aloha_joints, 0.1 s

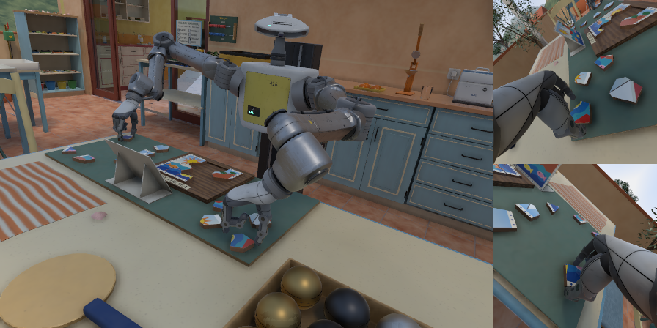R joints 86 105 -114 135 40 -31 65, 513 -406 26, 2 1 -100, 98 21 2, 33, tips 13 15 134, 16 81 136, 7 47 80, -11 43 71. L joints 75 54 -61 49 120 -79 -69, 763 369 45, 0 -3 -100, -24 97 -2, 41, tips 12 -12 134, 16 -90 136, 7 -47 80, -11 -43 71. Torso joints 529. Base. Camera 1250 690 444, -77 -52 -37, -58 81 8
[1.307, 0.943, -1.062, 0.852, 2.103, -1.382, -1.205, 0.39, 0.012, -0.012, 0.134, 0.016, -0.090, 0.136, 0.007, -0.047, 0.080, -0.011, -0.043, 0.071, 1.502, 1.832, -1.996, 2.356, 0.701, -0.536, 1.127, 0.32, 0.013, 0.015, 0.134, 0.016, 0.081, 0.136, 0.007, 0.047, 0.080, -0.011, 0.043, 0.071, 0.529, 0.000, 0.000, 0.000]

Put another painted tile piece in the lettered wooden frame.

[1.307, 0.943, -1.062, 0.852, 2.103, -1.382, -1.205, 0.39, 0.012, -0.011, 0.134, 0.016, -0.090, 0.136, 0.007, -0.047, 0.080, -0.011, -0.043, 0.071, 1.502, 1.832, -1.996, 2.356, 0.701, -0.536, 1.127, 0.27, 0.014, 0.018, 0.134, 0.016, 0.076, 0.136, 0.007, 0.047, 0.080, -0.011, 0.043, 0.071, 0.529, 0.000, 0.000, 0.000]
